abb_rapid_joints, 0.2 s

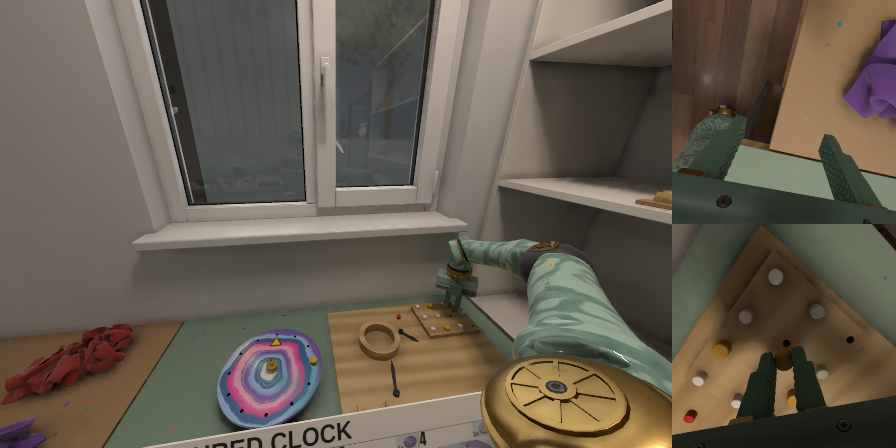R joints 68 93 -88 52 -92 79 11, 271 -769 63, 0 -2 -100, -98 -20 0, 17. L joints 92 44 -72 79 124 -124 -52, 585 305 182, 0 0 -100, 78 -63 -1, 70. Torso joints 261. Base. Camera 160 -70 576, 62 -70 -35, -75 -66 0
T_ROB_R: MoveAbsJ [67.6,93.0,-87.5,52.0,-91.5,78.7,10.9], vmax, fine, tool0;
T_ROB_R: g_MoveTo 16.6;
T_ROB_L: MoveAbsJ [91.6,43.7,-72.4,78.7,124.2,-124.0,-52.5], vmax, fine, tool0;
T_ROB_L: g_MoveTo 70.1;
Set_torso [260.8];
Set_base [0.0,0.0,0.0];

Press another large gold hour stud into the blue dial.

T_ROB_R: MoveAbsJ [69.4,95.8,-82.1,62.6,-100.6,83.4,19.0], vmax, fine, tool0;
T_ROB_R: g_MoveTo 8.7;
T_ROB_L: MoveAbsJ [91.6,43.6,-72.4,78.7,124.2,-123.9,-52.5], vmax, fine, tool0;
